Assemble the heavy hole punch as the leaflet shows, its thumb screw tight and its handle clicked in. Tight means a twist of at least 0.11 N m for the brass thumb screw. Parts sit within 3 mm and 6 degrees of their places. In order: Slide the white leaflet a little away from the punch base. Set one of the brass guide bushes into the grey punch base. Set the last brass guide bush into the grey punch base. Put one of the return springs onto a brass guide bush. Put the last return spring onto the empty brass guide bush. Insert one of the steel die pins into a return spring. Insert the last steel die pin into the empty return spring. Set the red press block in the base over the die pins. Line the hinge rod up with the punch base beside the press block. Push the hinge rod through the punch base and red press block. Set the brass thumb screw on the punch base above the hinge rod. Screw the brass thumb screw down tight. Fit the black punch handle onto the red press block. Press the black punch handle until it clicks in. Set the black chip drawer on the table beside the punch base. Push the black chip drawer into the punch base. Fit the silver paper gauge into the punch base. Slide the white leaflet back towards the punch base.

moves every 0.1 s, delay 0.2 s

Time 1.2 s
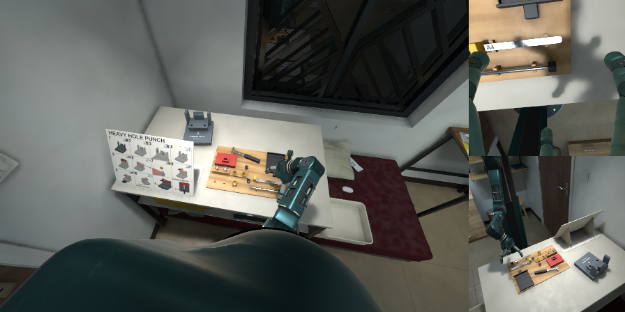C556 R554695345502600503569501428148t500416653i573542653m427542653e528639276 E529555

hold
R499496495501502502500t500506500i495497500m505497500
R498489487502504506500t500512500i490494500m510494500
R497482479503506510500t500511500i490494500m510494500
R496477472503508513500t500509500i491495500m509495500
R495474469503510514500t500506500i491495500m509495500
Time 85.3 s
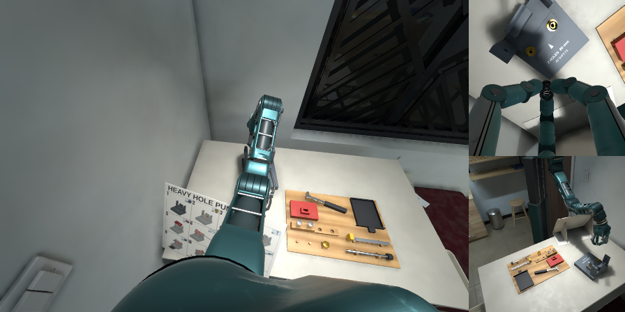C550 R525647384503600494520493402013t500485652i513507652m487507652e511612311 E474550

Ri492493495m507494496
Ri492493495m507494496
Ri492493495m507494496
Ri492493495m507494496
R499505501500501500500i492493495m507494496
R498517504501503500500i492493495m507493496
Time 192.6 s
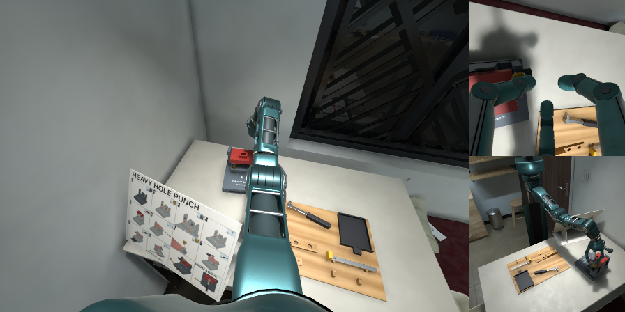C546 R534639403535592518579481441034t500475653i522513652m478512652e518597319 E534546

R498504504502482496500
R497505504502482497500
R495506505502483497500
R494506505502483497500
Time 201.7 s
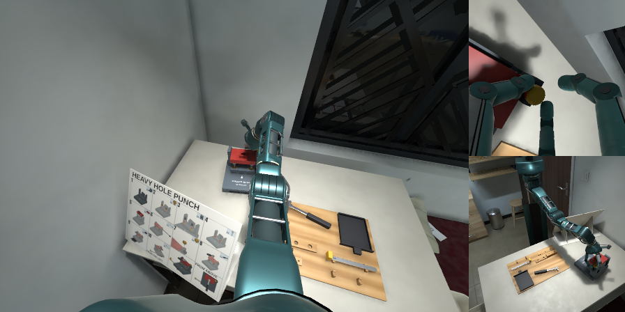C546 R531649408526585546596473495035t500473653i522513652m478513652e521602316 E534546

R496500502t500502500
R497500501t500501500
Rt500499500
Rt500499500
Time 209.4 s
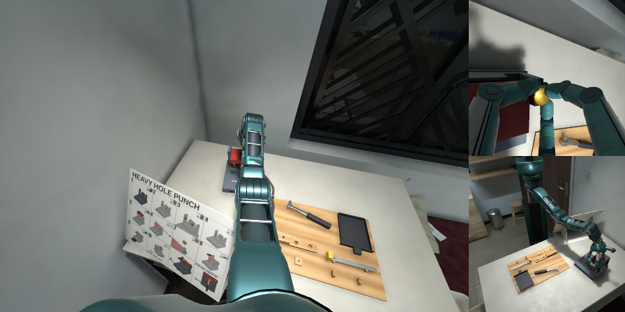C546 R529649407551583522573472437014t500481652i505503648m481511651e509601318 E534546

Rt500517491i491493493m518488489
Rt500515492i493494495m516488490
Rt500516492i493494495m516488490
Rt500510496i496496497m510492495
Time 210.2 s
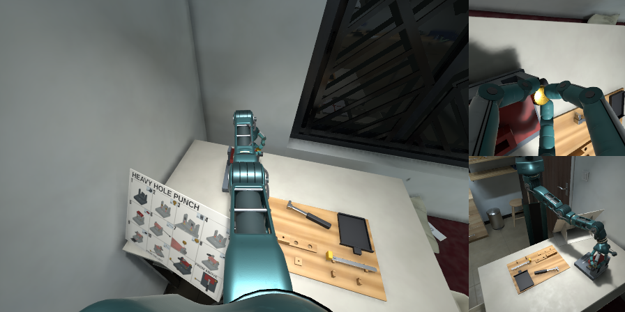C546 R529649407555583512559472424016t500480652i505503647m480511652e507596320 E534546

R501499500500479500500t500498500i503502501m498501500
R501500500500467500500t500497499i503502500m497502500
R501500499500460500500t500498499m498501500
R501499500500457501500i505503501
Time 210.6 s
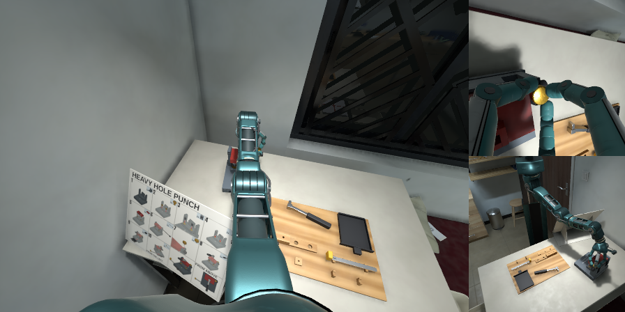C546 R529648407549583526577472443021t500477652i507504648m478513652e511605316 E534546

R500500501500457501500i510506503m501500500
R500500501500457500500t500499501i511506504m502499501
R500500500499459500500i509505503
R500500500499462500500
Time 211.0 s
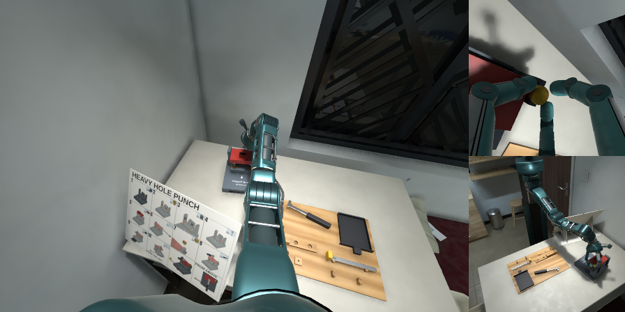C546 R528648408525583551596472499028t500476652i515509650m478513652e519607314 E534546

R500500500500473501500i503502501
R500499500500487501500
hold
hold
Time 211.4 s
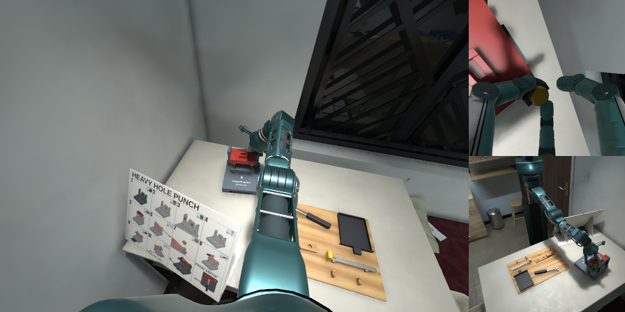C546 R527648408503583556589472536032t500475653i521512652m479512653e525595318 E534546

Rt500501500m501499500
R500500499500501500500t500505500i496498501m505497500
R500501499500502500500t500505500
R499502499500503500500t500505500i496498500m501499499
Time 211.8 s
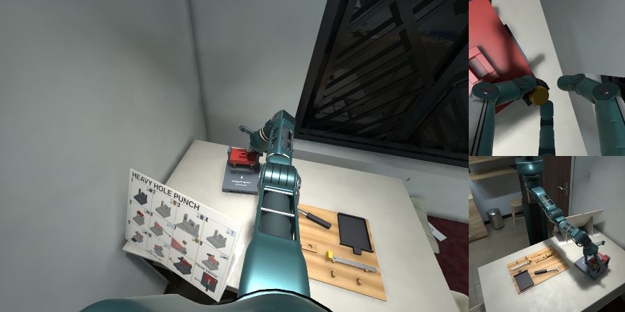C546 R528648408503583556589472536031t500477653i521512652m480512653e526595318 E534546

R499501499500505500500t500501500i494497500
R499501500500515500500t500506497i492495496m510494495
R500501500500527500500t500512494i485491491m519489491
R499501500500534500500t500518491i481489487m525486486
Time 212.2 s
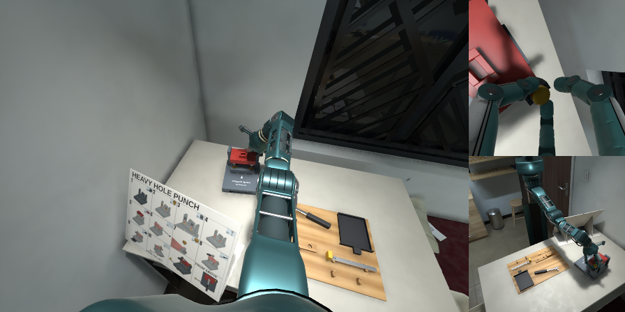C546 R528649407509583555592472526023t500480653i514508652m481511652e524601316 E534546

R499500500500535500500i486492491m523487487
R499500500500535500500i492495495
R499500500500535500500
R499500500500535500500
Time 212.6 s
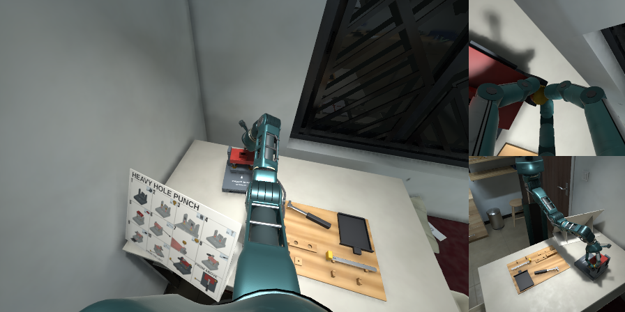C546 R528649407534583543594472479013t500481652i505503647m483510652e516608314 E534546

R499500500500534500500
R499500500500535500500
R499500500501532499500
R499500500501520499500
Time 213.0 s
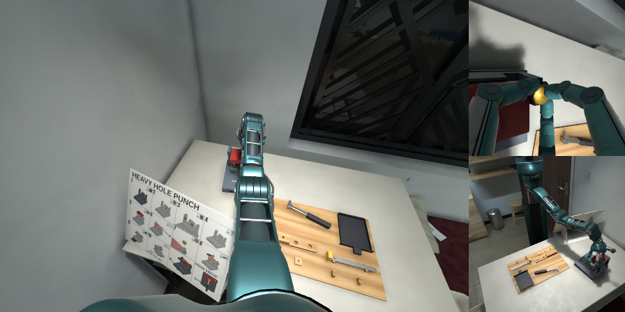C546 R529649407551583521571472435013t500481652i505503647m483510652e509602318 E534546

hold
R499500500500501500500
Ri492495493m522487488
hold
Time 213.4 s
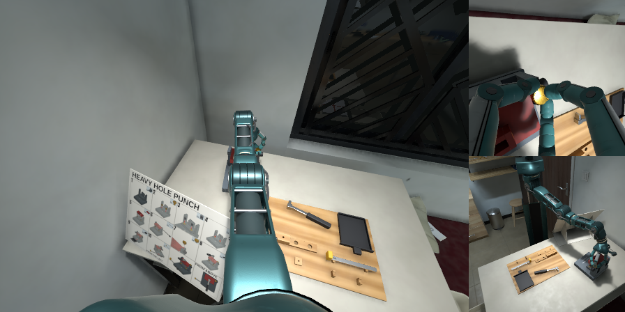C546 R529649407555583512558473424013t500481652i505503647m483510652e507596320 E534546

Rt500513494i493496495m517490492
R500500500t500504498i498499498m506497497
R500499500500499500500t500499500i501500500m499500500
R501499500500498500500t500499500i501501500m499501500
R501499500500495500500t500499500i502501501m499501500
R501499500500483500500t500498500i503502501m498501500
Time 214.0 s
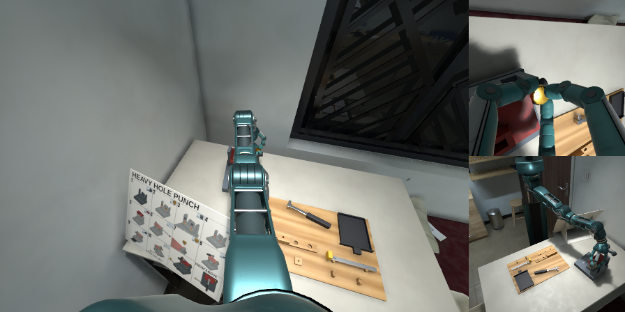C546 R529648406554583513559473424016t500478652i505503647m481511653e507597320 E534546

R501499500500470500500t500497499i504502500m497502499
R501500500500462500500i503502500
R502500500500458500500t500499500
R502500500499457500500i506504502m500500501
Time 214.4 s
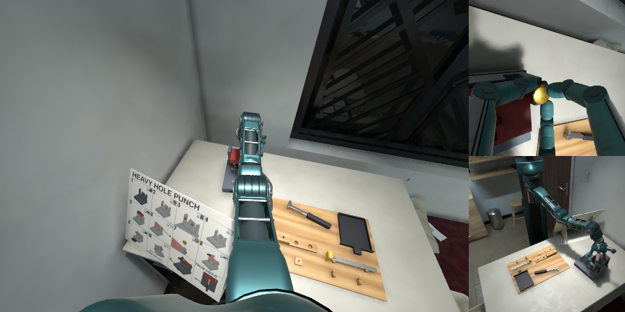C546 R529648407546583532583472452023t500476652i508505647m478512652e512607315 E534546

R501500501499456500500i509505504
R500500500500458501500i510506504
R501500500500461501500i507504503
R500500500500469500500i505503502
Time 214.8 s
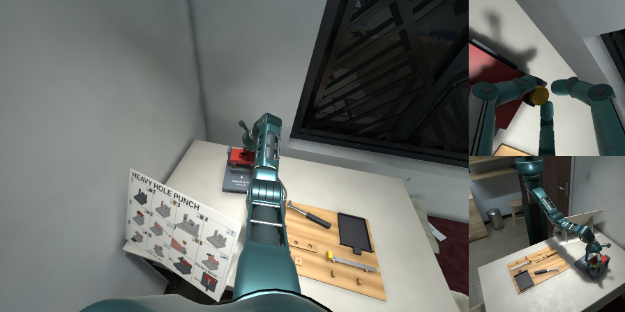C546 R528648408519583553595472510029t500476652i516509650m478513653e521605315 E534546

R499499500500483500500
R499499499
hold
R500500499499500500500
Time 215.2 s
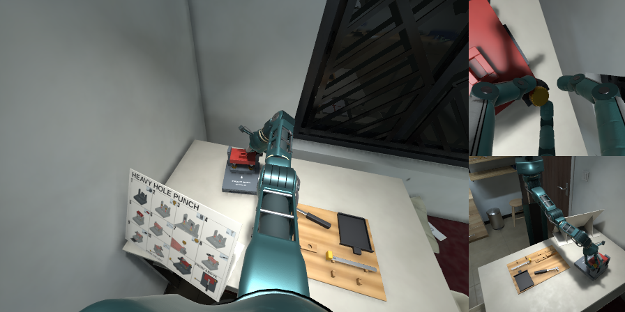C546 R527648408503583556589472536033t500476652i521512652m478513653e525596318 E534546

hold
hold
R500501500500501500500t500504500i496498500m505497499
R500501500500502500500
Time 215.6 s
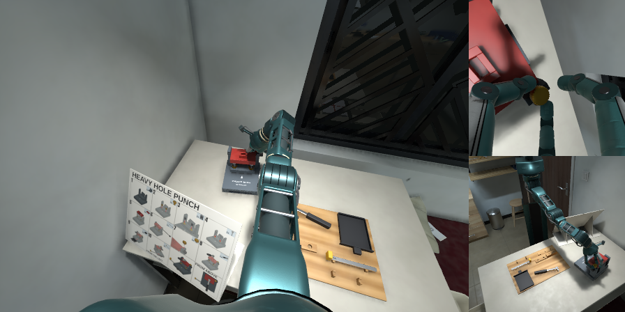C546 R527648408503583556589472537033t500476652i521512652m478513653e525595318 E534546

R500501499500502500500t500504500i496498500m505497500
R500501499500504500500t500505500i496498500m500500499
R499501500500516500500t500499500i496498500m499500499
R499501500500528500500t500503499i497498499m505497498
